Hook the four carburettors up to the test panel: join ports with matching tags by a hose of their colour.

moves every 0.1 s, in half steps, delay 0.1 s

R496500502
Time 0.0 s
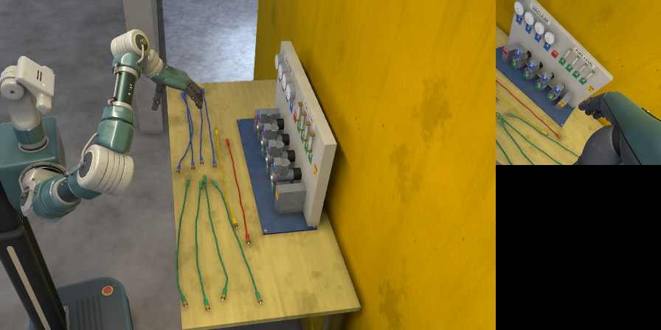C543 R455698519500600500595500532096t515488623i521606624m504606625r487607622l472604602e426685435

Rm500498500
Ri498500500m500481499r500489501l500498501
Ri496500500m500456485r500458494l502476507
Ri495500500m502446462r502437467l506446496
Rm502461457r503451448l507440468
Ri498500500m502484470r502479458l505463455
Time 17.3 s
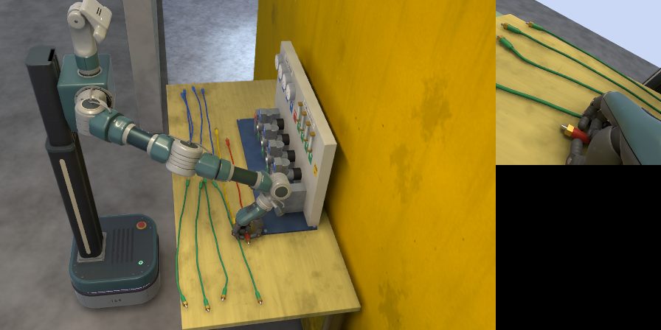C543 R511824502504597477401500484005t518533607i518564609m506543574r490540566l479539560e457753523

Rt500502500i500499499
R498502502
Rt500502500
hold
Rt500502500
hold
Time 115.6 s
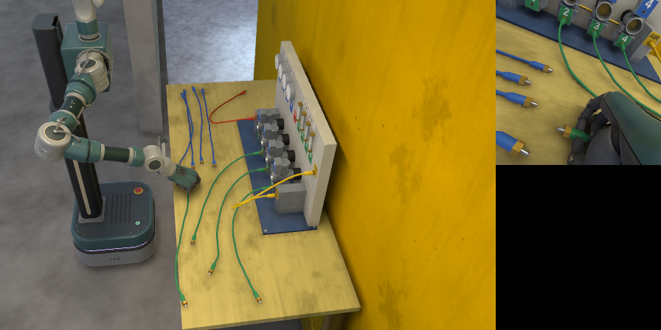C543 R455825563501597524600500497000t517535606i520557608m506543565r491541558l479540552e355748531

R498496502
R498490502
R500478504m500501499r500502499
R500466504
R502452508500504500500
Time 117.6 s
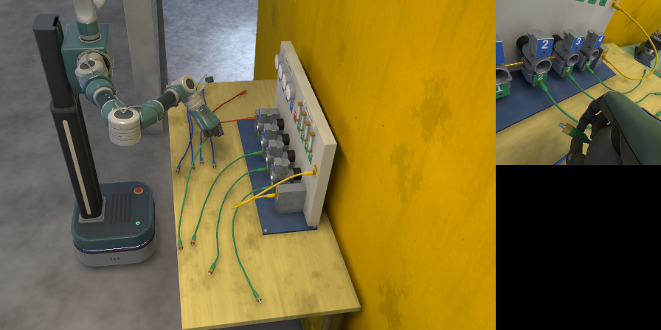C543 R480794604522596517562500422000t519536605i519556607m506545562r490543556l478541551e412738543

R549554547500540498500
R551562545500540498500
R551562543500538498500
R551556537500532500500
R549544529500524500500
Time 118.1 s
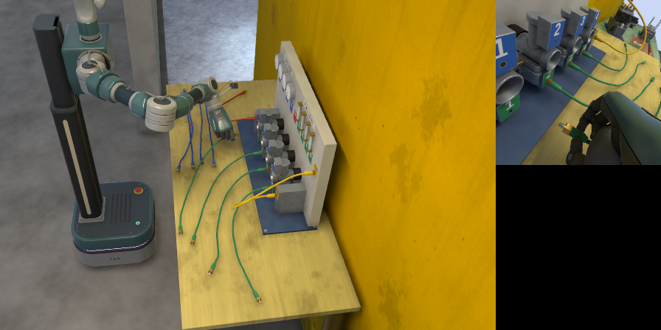C543 R495809616529595508529500404000t519536605i519556607m506545562r490543556l478541551e436743566

R546528519500514502500
R536512513500508502500
R524502506
R512498504500500502500
hold
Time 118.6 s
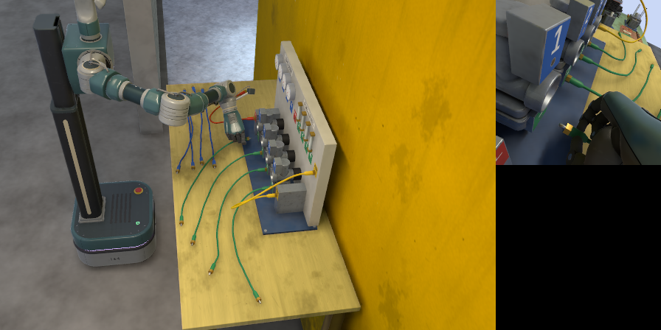C543 R506816620528596504516500401000t519536605i519556607m506545562r490543556l478541551e443747578

hold
R498498502
hold
R502498502498500502500
R508494504498498508500
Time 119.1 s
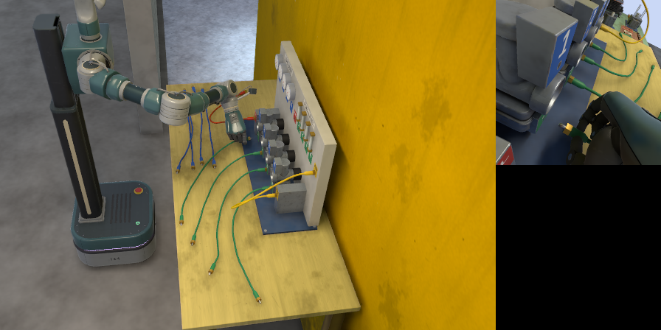C543 R507816620527596504516500401000t519536605i519556607m506545562r490543556l478541551e443747579

R514492506496498514500
R520492506496498514500
R520494506498498512500
R516496506
R514496504
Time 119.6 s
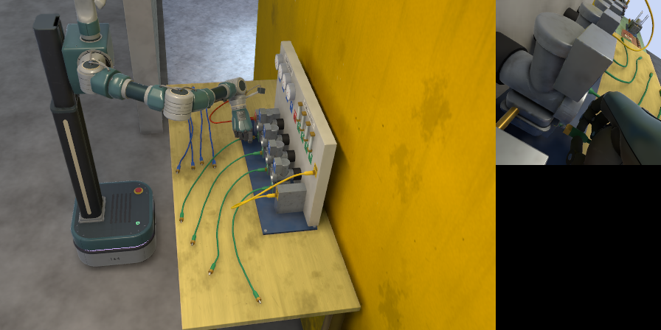C543 R512814622516599502518500402000t519536605i519556607m506545562r490543556l478541551e446746584

R512498506
R512498506
R512500506500502500500
Rt503519489i504481487
R506498506
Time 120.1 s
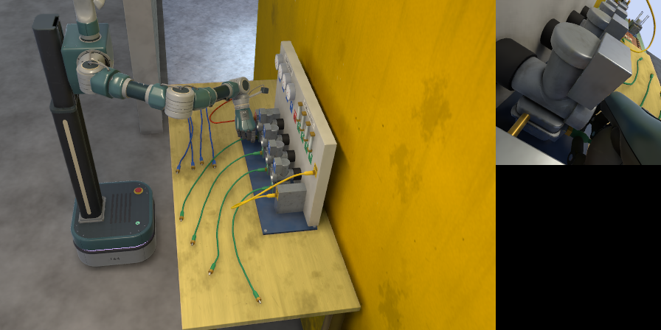C543 R514814622516599502517500401000t518536605i519557607m506545562r490543556l478541551e447747587

hold
R502498504500500498500
hold
hold
R502498504
R504498504
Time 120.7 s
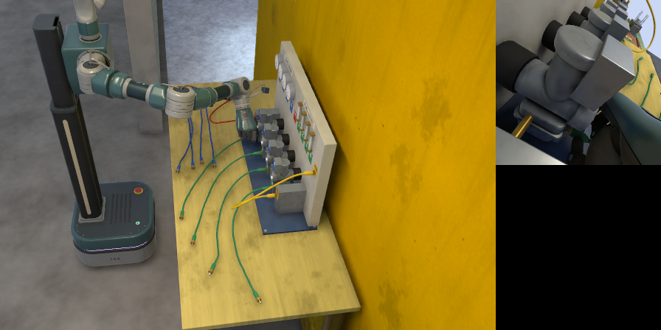C543 R515814622516599502517499401000t518536605i519557607m506545562r490543556l478541551e447747588

R500498504500498500500
R498498502
R498498502500498500500
R498498502
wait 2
Rt501510495i502490494
Rt499500500i500499500
Rt500499500i500501500
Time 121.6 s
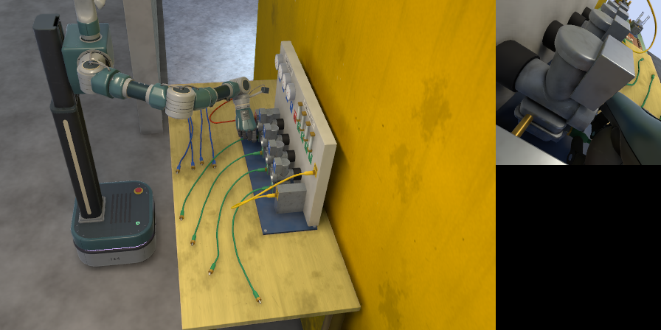C543 R515814622516599502518499402001t518535606i519557608m506545562r490543556l478541551e447747587

Rt500498500
R498500502t501498500i500501499
Rt500497501i499502499
Rt500497500i499503500
hold
Rt500500499i500502500m500499503r500498502l500499502
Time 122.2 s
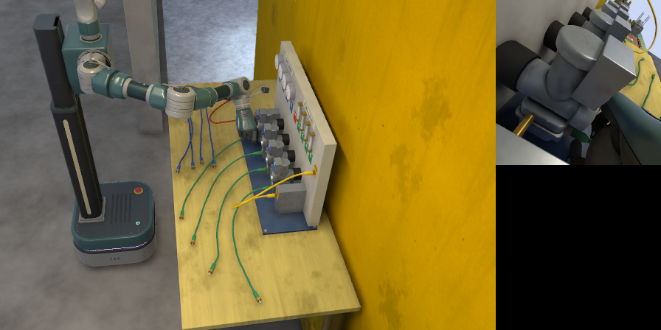C543 R515814623516599502518500402007t518531606i518561608m506545562r490543556l478541551e447747587

Rt500501500m500498507r500499504l501497503
Rm500499508r500498507l500498505
Rt499500501m500499507
Rm500500505r500500503l500500502
Rr500500502l501500502
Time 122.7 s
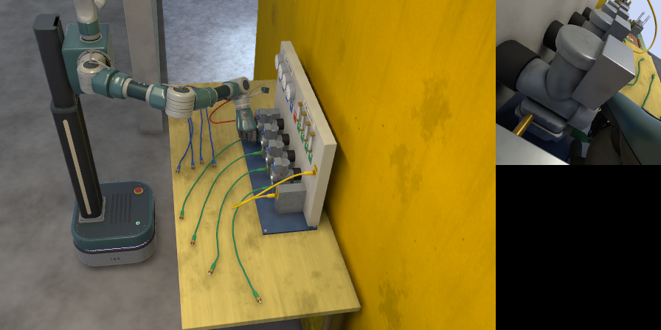C543 R515814622516599502518500402007t518531606i518563608m506543572r490541563l478539556e447747587

Rr500500502
R498496500m500500501r500499503l501500502
R496490500l500500502
R490482500
R480474500
R470466497500502500500
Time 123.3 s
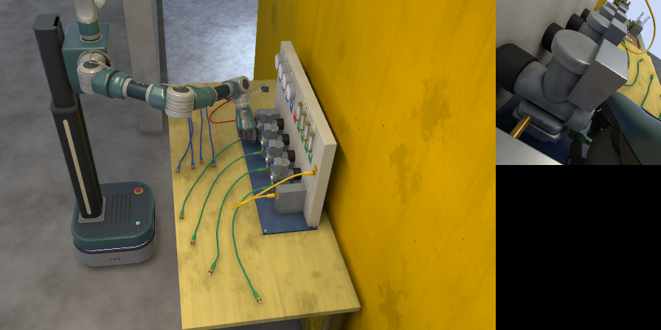C543 R514813622516599502518499402007t517531607i518563608m506543574r490540566l479539559e447746586

R458464493500506500500
R452470489500514500500
R452476485500524498500e494486486
R458484485500534498500e498480496
R464492483498542498500e502470508
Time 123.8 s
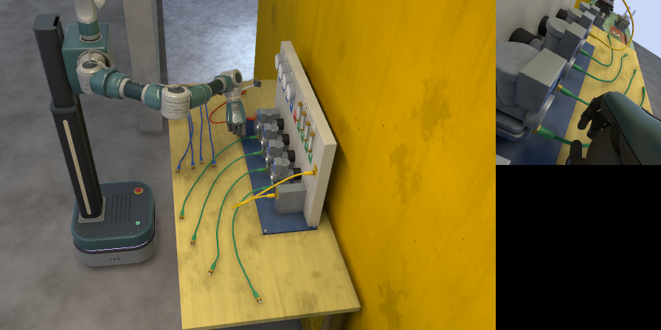C543 R504805619517598501508500400007t517531607i518563608m506543574r490540566l479539560e444741580

R468498483498546498500e504470514
R468500481500548498500e502474510
R468500481500546500500e500472508
R468500481500546500500e502472512
R470500483498546498500e500484506
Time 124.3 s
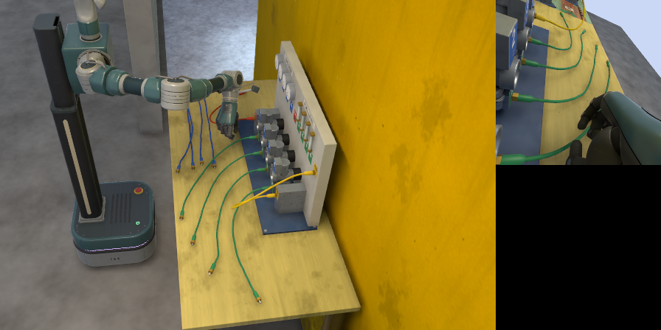C543 R495804614518598493466500406007t517531607i518563608m506543574r490540566l479539560e444733582

R470502483498546498500e498496498
R470504481498546498500
R470504481498546498500
R468504481498546500500e496504490
R468504481498546500500e496496492
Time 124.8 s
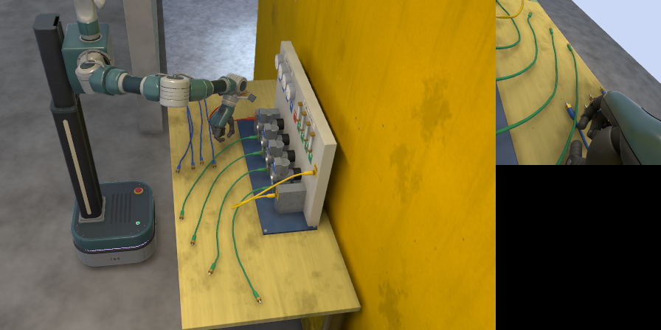C543 R487805608516598485430500429007t517531607i518563608m506543574r490540566l479539560e444732581

R470506481498548498500e494498488
R472508481498548498500
R474510484498544498500
R476512486498540500500
R480510490498532500500
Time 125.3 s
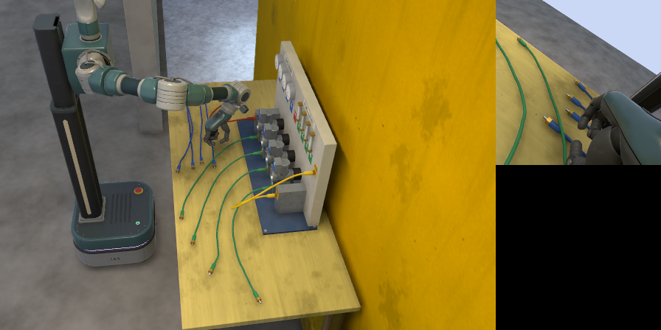C543 R480808603509597478406501466007t517531607i518563608m506543574r490540566l479539560e442732577

R486508494500522500500
R492504498500512500500
hold
hold
R496510514500502500500
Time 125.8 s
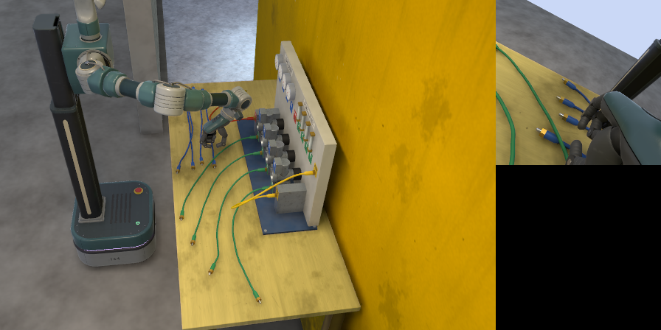C543 R477810601504597476401500483007t517531607i518563608m506543574r490540566l479539560e440734574

R494522526
R491538534
R491546536500500498500
R494546526
R496536512
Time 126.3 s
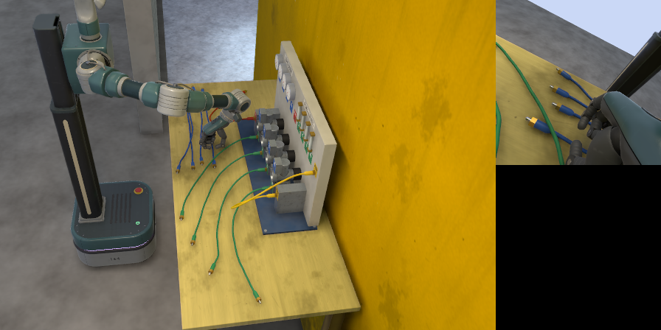C543 R476817607504597475401501485007t517531607i518563608m506543574r490540566l479539560e443739578

R498524500
R500512492
R500504486
R500498480
R500498476
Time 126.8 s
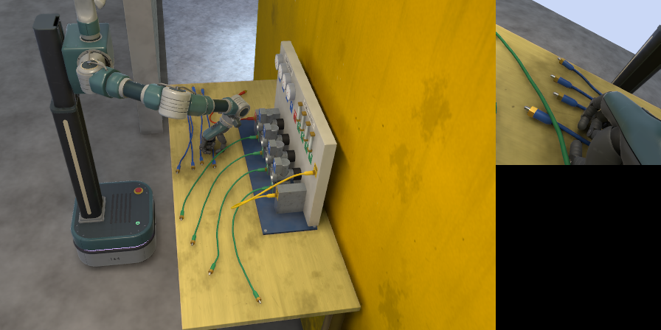C543 R476824607505597476401501484007t517531607i518563608m506543574r490540566l479539560e444742579

R502498474
R502498474
R502498474
R502498474
R500498476
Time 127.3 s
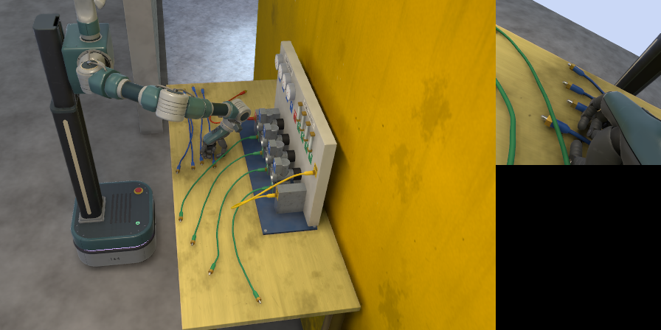C543 R477823600505597476401501484007t517531607i518563608m506543574r490540566l479539560e442742575

R500498476
R502500478
R502502484
R500506490
R498506496
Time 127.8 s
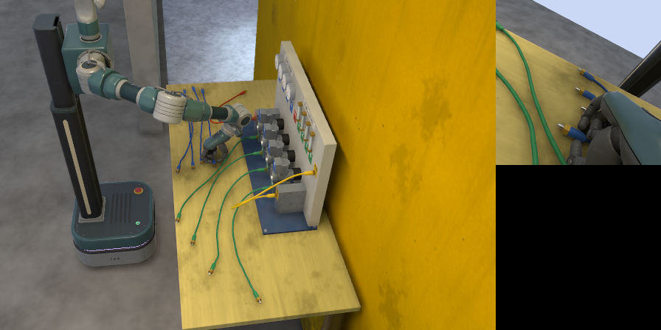C543 R478824593505597476401501484007t517531607i518563608m506543574r490540566l479539560e440742573

R498504500t501500499
hold
R498500502
Rt500503500i500497500
Rt500504500i500495500
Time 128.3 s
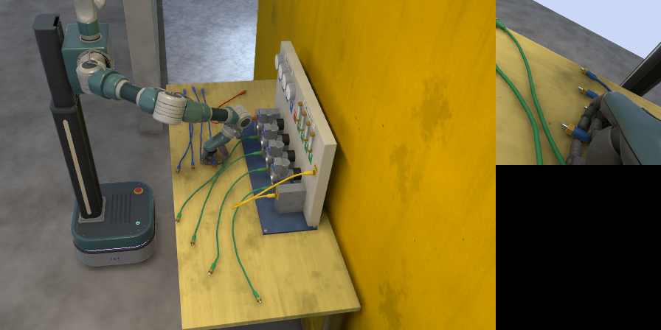C543 R478825592505597476401501484007t518531606i518563608m506543574r490540566l479539560e440742573

hold
Rt500503500i501495500
Rt500502499i501496498r500500499
Rt501511494i502488493m500500498r500500497l500501498
Rt503520488i504482487m500500497l501500497
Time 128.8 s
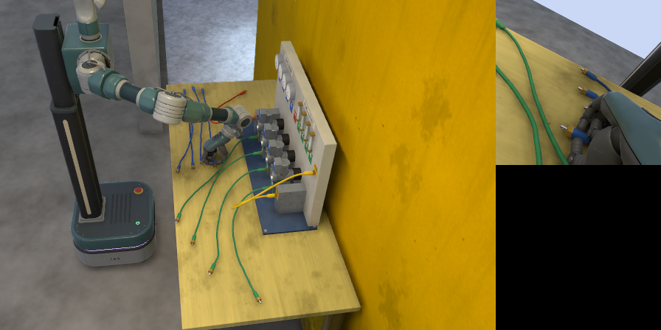C543 R478825593505597476401501484001t517534606i519558608m506543574r490540566l479539559e440742573

Rt503521487i504481487m500500497r500500497l501501497
Rt503520488m500500497r500500497l501501498
Ri504481488m500500497r500500497l500500498
Rt502518490i503482489m500500497r500500497l500500498
Rt502514493i503486492m500500497r500500497l500500498
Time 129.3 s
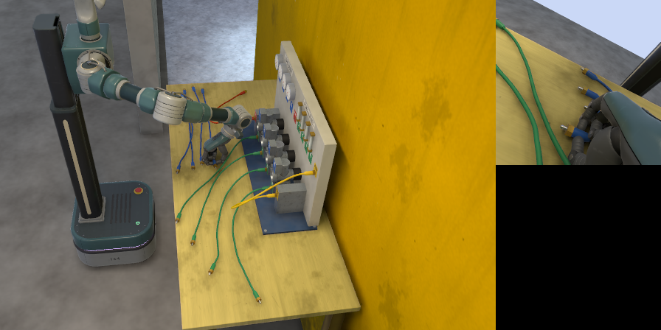C543 R478825593505597476401501484000t518536605i519557607m507543569r490540561l479540555e440742573

Rt502510496i502489495m500500497l500501498
Rt502509496i502490496m500500497r500501497l500501498
Rm500500497l500501498
Rt501510495i500489494m500501498l500501498
R498500506r499501499
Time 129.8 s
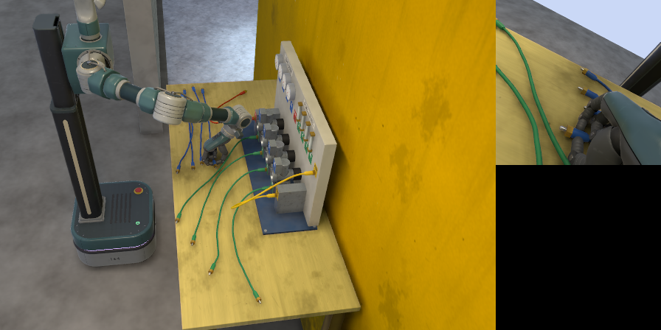C543 R478825593505597476401501484000t517536606i519557608m507543564r490541557l478541552e440742573

R496498512
R494498524m500501499r500502499
R493496534t502511494
R491492542e512494522
R491488546
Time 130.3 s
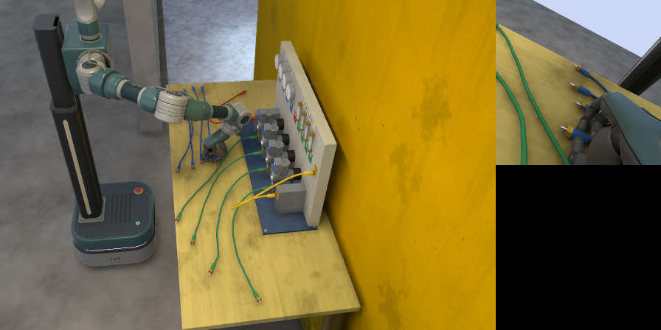C543 R477824598505597476401501484001t517535606i518557608m507545563r490543556l478542551e441742574

R491478544r499500500
R491468536
R493458528500496500500
R500452522500492500500
R506454516500482500500
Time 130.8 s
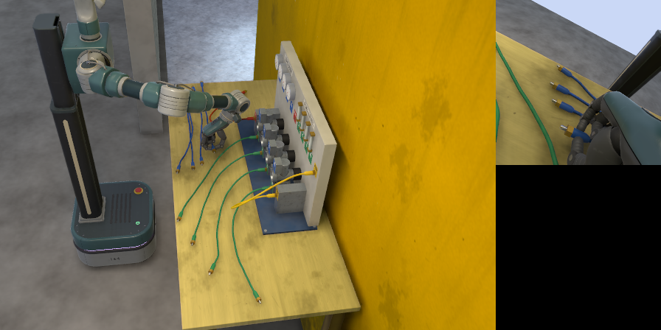C543 R476817608505597476402501482001t517535606i518557608m507545563r490543556l478542551e443738578

R510462514498472500500
R514470512498464500500
R518476512498460500500
R518478510498458500500
R518480510498458498500
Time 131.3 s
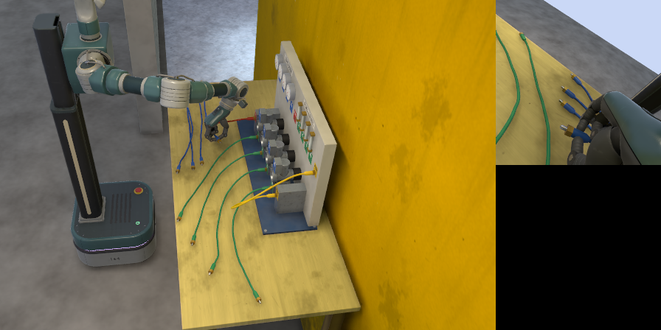C543 R480808611512597477411500454001t518535606i518557608m507545563r490543556l478542551e444733582

R518478510498458498500
R518478510498458498500
R518480510498458498500e500478510
R518480512498458498500e498476508
R520480512498460498500
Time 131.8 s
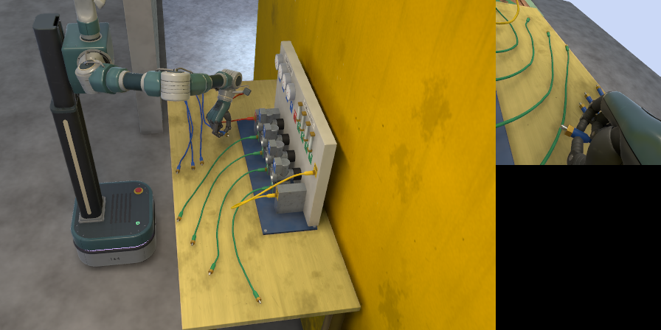C543 R486803614522596482436500423001t518535606i518557608m507545563r490543556l478542551e444728584

R518478510498460498500
R518478510498458498500
R518480510500458498500
R520480510500458498500
R520480508500458498500
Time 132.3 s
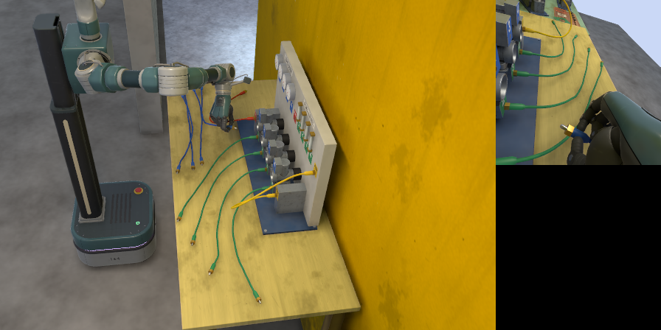C543 R492797617528595491470500404001t518535606i518557608m507545563r490543556l478542551e443723584

R518478508500460498500
R518478510500460498500
R524480510500462498500
R530484511500468500500
R532488511500478500500
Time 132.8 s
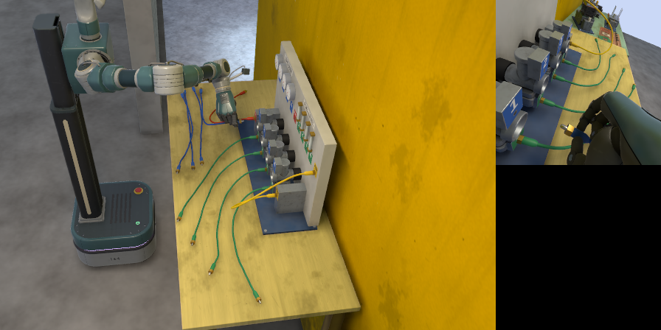C543 R499792619531595502507500400001t518535606i518557608m507545563r490543556l478542551e440719579

R534490511500486502500
R528494509
R520496506500498502500e506496516
R508498502e504498510
hold
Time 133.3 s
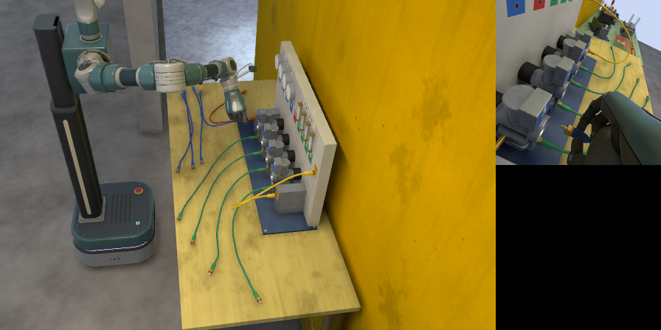C543 R507790621528596504516500401001t518535606i518557608m507545563r490543556l478542551e441718582

R498498500
hold
hold
R504498504498500504500
R512496504496500510500
R520496504496500514500
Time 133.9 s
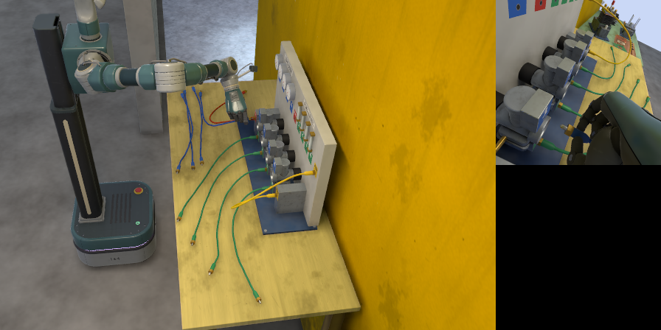C543 R507790621527596504516500401001t518535606i518557608m507545563r490543556l478542551e441718583

R524496504498500516500
R522496506
R518496506500498504500
R514498504500500500500
R512498506
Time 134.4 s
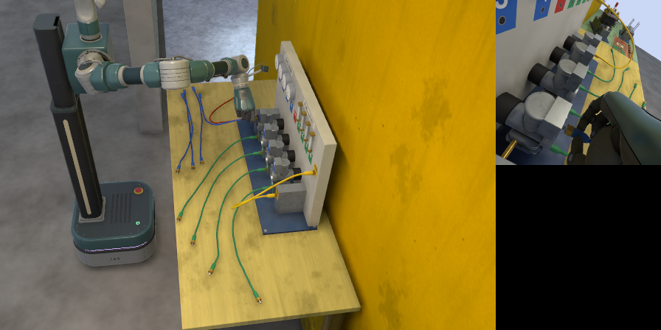C543 R513790622517598502517499401001t518535606i518557608m507545563r490543556l478542551e444719589

R510498508t502513493i503487492
R510498506500502500500t502515492i503485491
R508498506t503517490i504483489
R506498504t503519489i504481487
Rt504520487i505479485
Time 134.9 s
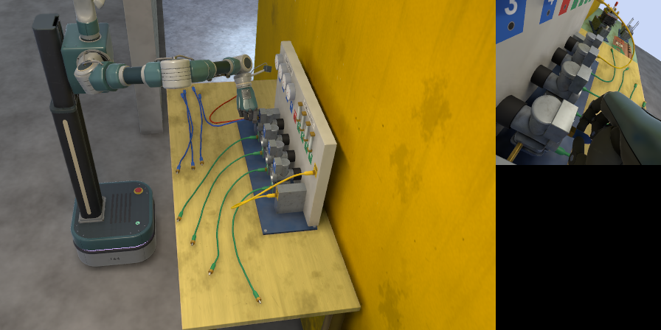C543 R515790622517599502515500401000t516536605i518557608m507545563r490543556l478542551e445721591

hold
hold
R508498506
R514498508500502498500
R514498508498504500500
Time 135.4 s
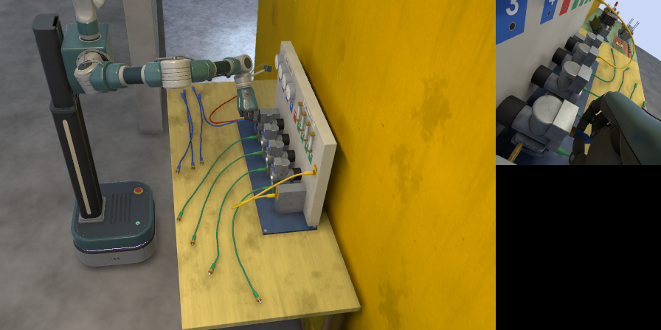C543 R515790623517598502515500401000t516537605i518557608m507545563r490543556l478542551e445721592

hold
hold
R508500506
hold
R502500502500496498500
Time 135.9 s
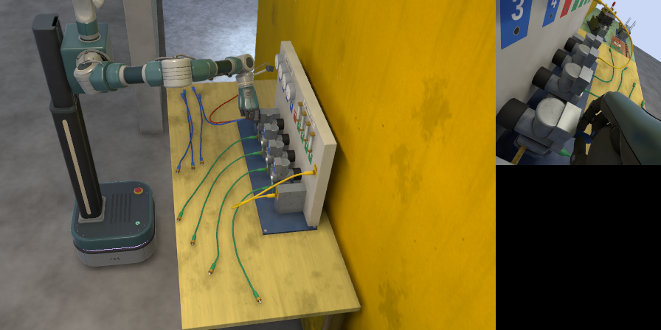C543 R516789623517599501513499401000t515537605i518558608m507545563r490543556l478542551e446721594

R494500500500492498500
R494500500t507520488
hold
hold
R498498502
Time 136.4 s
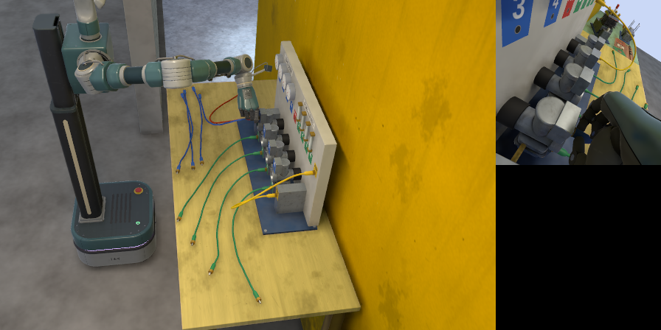C543 R516789623518598502516499401000t516537605i518557608m507545563r490543556l478542551e445720592

hold
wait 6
Rt504517490i504483489
Rt501507497i501493497
R498500500t500499500i500500501
Rt500499500i500501500
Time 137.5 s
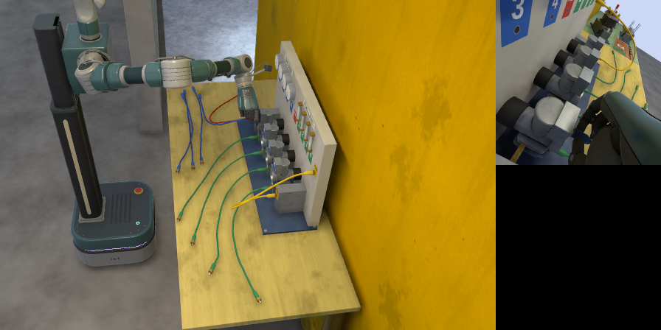C543 R516789623518598502516499401000t516536606i518557608m507545563r490543556l478542551e445720591

Rt500498500i500502499
Rt501498501i500502499
Rt500496500i499503500
hold
Rt500498499
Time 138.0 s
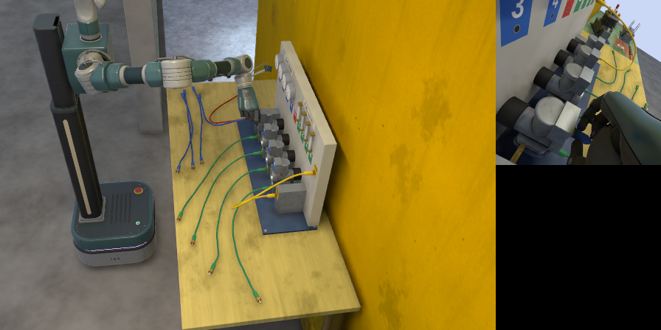C543 R516790622518598502516499401007t516531606i518561608m507545563r490543556l478542551e445720591

Rt501501500i500501500m500499505r500498504l500498504
Rt501501500m500499506r500499504l500499503
Rm500500506r500498507l501498506
Rm500500506l501500503
Rm500500505r500500504l500500503
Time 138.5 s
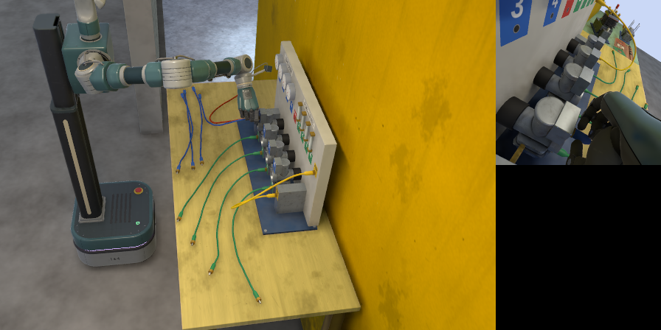C543 R516790622518598502516499401007t517531606i518563608m507544569r490540562l478539556e445720591

Rm500499504r500500502l500500502
Rm500500502r500500502l501499502
Rl501500501
Rr500500501l501500501
R496494502l500500501
R494486500
R486476500
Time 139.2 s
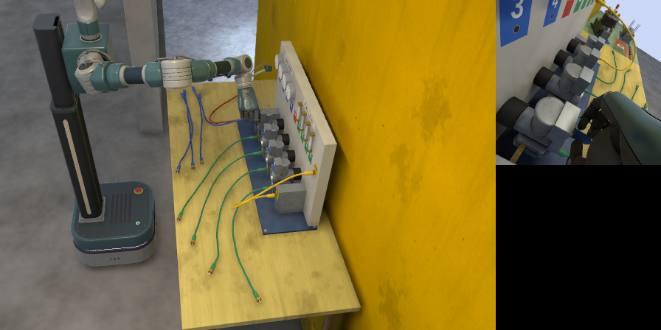C543 R516789622518598502516499401007t517531606i518563608m507544574r490540566l479539559e445720591

R474468498
R458466493500504500500
R446466491500510500500
R440474487500522500500
R438486485500532500500
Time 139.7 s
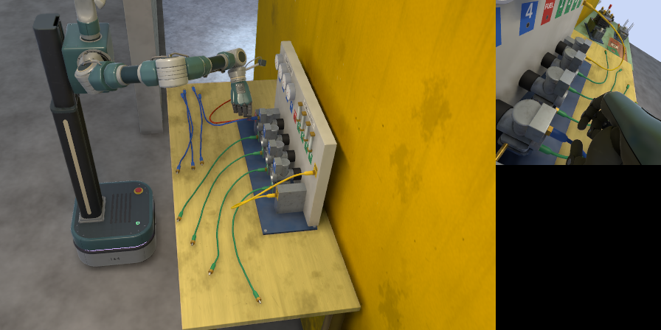C543 R508782621518598501513499401007t517531606i518563608m507544574r490540566l478539560e441715586

R442498483500540500500
R444510483500546500500
R446520483500550498500
R448528483498550498500
R450536485498552500500
